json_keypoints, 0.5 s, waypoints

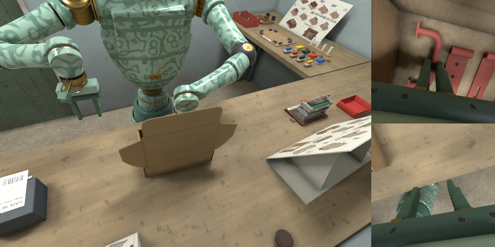R 388 -273 145, 8 0 -100, 0 -100 0, 52. L 519 38 21, 20 -2 -98, 0 -100 2, 11. Base. Camera 916 -123 624, -62 24 -74, 30 95 6
{"right": {"points": [378.3, -273.1, 264.5, 388.1, -236.6, 145.1, 388.3, -308.5, 144.8]}, "left": {"points": [495.2, 39.9, 138.5, 519.1, 22.6, 21.2, 519.1, 53.6, 20.7]}, "base": [0.0, 0.0, 0.000]}

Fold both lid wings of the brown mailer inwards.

{"right": {"points": [390.2, -273.6, 267.7, 399.7, -232.4, 149.8, 407.5, -303.8, 147.4]}, "left": {"points": [495.5, 40.3, 163.4, 519.3, 17.1, 46.1, 519.3, 60.1, 45.4]}}
